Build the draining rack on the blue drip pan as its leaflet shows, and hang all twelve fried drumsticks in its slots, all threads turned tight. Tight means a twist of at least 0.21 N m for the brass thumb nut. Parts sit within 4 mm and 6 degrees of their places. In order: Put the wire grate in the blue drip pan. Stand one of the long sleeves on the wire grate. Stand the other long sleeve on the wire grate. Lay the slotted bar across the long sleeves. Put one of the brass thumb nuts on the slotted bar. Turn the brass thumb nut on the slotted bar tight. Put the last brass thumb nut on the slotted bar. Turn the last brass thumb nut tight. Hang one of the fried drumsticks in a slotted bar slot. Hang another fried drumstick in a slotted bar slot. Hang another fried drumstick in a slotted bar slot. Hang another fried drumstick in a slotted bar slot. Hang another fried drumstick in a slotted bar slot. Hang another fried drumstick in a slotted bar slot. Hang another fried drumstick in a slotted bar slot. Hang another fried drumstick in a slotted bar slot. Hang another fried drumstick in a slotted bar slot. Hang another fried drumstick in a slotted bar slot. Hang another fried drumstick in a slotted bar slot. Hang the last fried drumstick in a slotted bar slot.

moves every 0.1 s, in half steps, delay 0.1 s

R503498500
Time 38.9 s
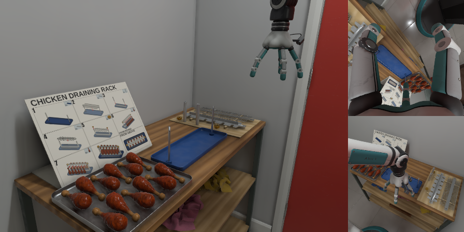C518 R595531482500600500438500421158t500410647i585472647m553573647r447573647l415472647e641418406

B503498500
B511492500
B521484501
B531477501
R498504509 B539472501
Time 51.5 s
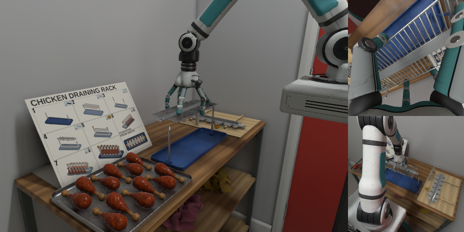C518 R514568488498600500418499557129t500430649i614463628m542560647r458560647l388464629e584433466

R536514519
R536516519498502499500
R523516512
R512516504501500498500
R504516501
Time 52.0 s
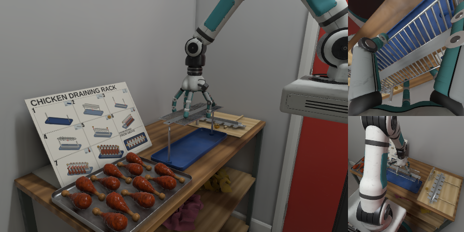C518 R521574493499600499418500558129t500430649i614463628m542560647r458560647l388464629e584434469

R503514500
R503506500
hold
R504496501
hold
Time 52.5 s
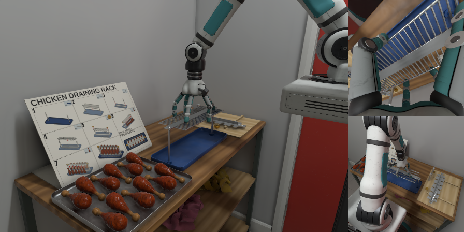C518 R522577492500600500418500557129t500430649i614463628m542560647r458560647l388464629e582435470

hold
hold
hold
R503496502
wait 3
R503498500
R503500500500500497500
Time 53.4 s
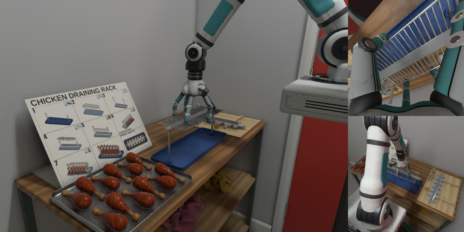C518 R522577493500600500418500557129t500430649i614463628m542560647r458560647l388464629e582435470

R501504498
R501508498500500497500
R503510500
R502510501
R502504501
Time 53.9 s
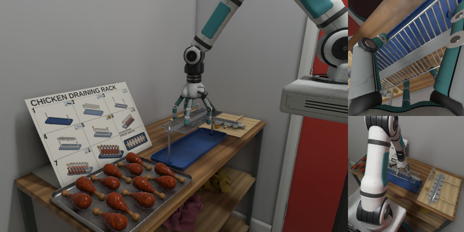C518 R522580492502600499418502557129t500430649i614463628m542560647r458560647l388464629e579437471

hold
hold
R503518500
R503542500
R503556500
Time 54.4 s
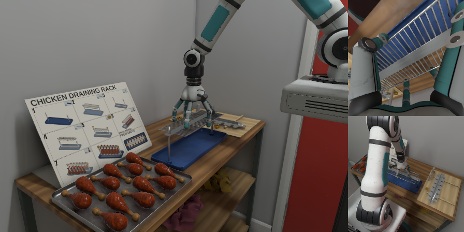C518 R522586492502600499418502557129t500430649i614463628m542560647r458560647l388464629e576440472

R503556500
R504558501
R502556501
R502548501
R503536500
